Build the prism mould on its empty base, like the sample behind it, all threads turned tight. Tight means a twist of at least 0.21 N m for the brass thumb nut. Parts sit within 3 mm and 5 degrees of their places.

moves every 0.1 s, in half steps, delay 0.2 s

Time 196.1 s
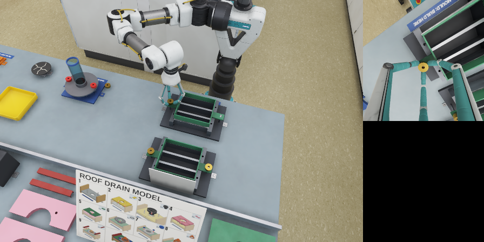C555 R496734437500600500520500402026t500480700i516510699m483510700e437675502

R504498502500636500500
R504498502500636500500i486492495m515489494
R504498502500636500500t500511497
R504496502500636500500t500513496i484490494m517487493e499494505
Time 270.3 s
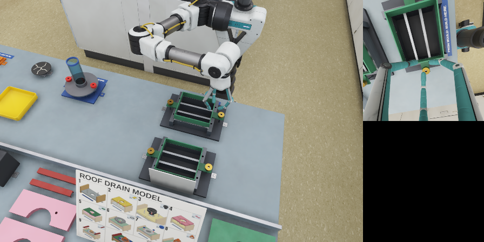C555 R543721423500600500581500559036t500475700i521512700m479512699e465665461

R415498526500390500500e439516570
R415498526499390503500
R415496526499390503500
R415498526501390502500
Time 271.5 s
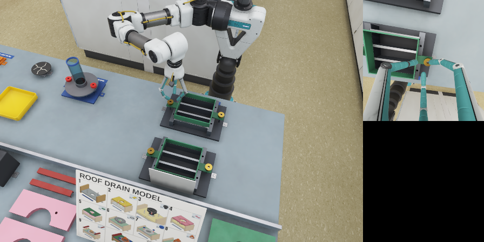C555 R498724436500600500417500556036t500475700i521512700m479512699e439674497

hold
hold
hold
R504498502
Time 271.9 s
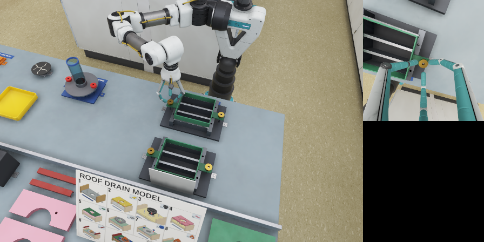C555 R495728437500600500411500546036t500475700i521512700m479512699e437676500

hold
R504498502500498500500
hold
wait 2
R503502501500506500500t500501500
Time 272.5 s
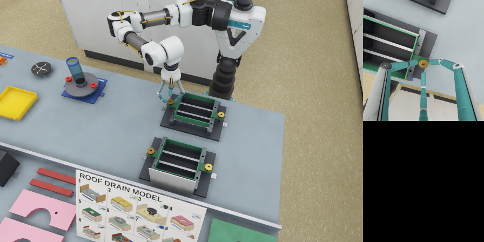C555 R496729437500600500411500545036t500475700i521512700m479512699e437676500

R503508501500512500500
R503518501500520500500e496502509
R504522502500526500500
R502522503500528500500
R502518503500524500500
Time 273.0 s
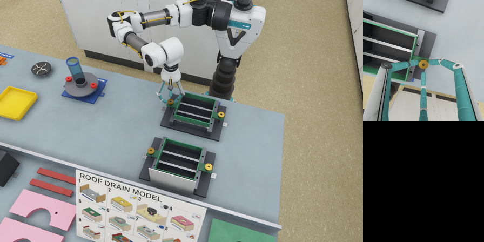C555 R496731437500600500415500552035t500476700i521512700m479512699e437677501

R501514502500516500500
R503508501501510502500
hold
hold
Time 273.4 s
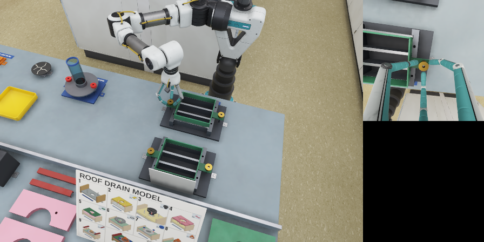C555 R496734437500600500422500563035t500476700i521512700m479512699e437677501

hold
Rt500503500i497498500m502499500
Rt500506500i495497500m507496500
Ri495497500m504498500
Rt500506500i495497500m504498500
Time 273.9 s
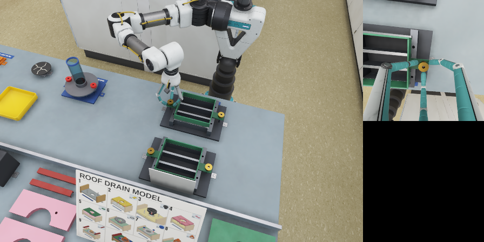C555 R496735437500600500423499564034t500477700i520512700m479512699e437678501

Rt500505498i494497498m505497498
Rt500514495i483490493m516490494
R502498503500502500500t500518493i477487490m522487491
R502498503500514500500
R501496502500526500500
